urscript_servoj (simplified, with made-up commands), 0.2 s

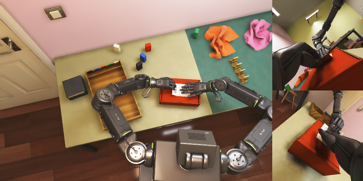R joints 81 48 -101 101 119 -41 -58, 464 -90 48, 0 14 -99, -1 99 14, 25, tips 47 87 62, 22 121 81, 4 129 86, -15 120 84, -34 103 72. L joints 87 42 -124 91 28 48 44, 473 41 91, 0 -75 -67, -1 67 -75, 0, tips 13 -34 104, 18 -43 105, 4 -44 104, -10 -43 102, -23 -42 91. Torso joints 640. Base. Camera 9 156 1448, 30 7 -95, 9 -100 -5
right: servoj([1.4091, 0.8458, -1.7662, 1.7651, 2.0759, -0.7203, -1.0127])
right: rq_move(175)
right: set_thumb([0.047, 0.087, 0.062])
right: set_index([0.022, 0.121, 0.081])
right: set_middle([0.004, 0.129, 0.086])
right: set_ring([-0.015, 0.120, 0.084])
right: set_little([-0.034, 0.103, 0.072])
left: servoj([1.5215, 0.7400, -2.1706, 1.5949, 0.4939, 0.8308, 0.7598])
left: rq_move(255)
left: set_thumb([0.013, -0.034, 0.104])
left: set_index([0.018, -0.043, 0.105])
left: set_middle([0.004, -0.044, 0.104])
left: set_ring([-0.010, -0.043, 0.102])
left: set_little([-0.023, -0.042, 0.091])
set_torso([0.640])
set_base([0.000, 0.000, 0.0000])

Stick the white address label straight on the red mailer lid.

right: servoj([1.4033, 0.8322, -1.7926, 1.7456, 2.0893, -0.6996, -1.0394])
right: rq_move(178)
right: set_index([0.022, 0.121, 0.080])
right: set_middle([0.003, 0.129, 0.085])
right: set_ring([-0.015, 0.122, 0.081])
right: set_little([-0.034, 0.104, 0.072])
left: servoj([1.5170, 0.7368, -2.1704, 1.5881, 0.4949, 0.8341, 0.7598])
left: set_thumb([0.014, -0.047, 0.099])
left: set_index([0.017, -0.036, 0.102])
left: set_middle([0.004, -0.042, 0.103])
left: set_ring([-0.010, -0.040, 0.101])
set_torso([0.641])
set_base([0.000, 0.000, 0.0001])
